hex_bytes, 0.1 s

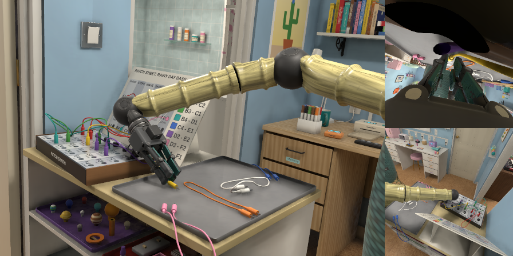R -35 358 979, 58 57 -58, 70 0 71, 16. Base. Camera 1217, 2 23 97, 100 -8 0

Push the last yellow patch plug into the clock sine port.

7FC804808800800800FFF800800800
